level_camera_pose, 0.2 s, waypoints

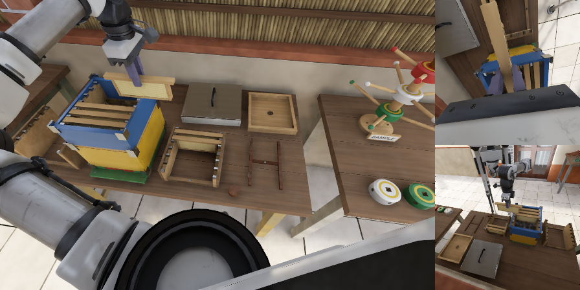R -222 338 471, 0 100 0, -14 0 -99, 19. Base. Head -15 54. Camera 710, 0 81 58, 100 0 0
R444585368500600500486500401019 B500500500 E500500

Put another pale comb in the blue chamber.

R419585373500600500487500401000
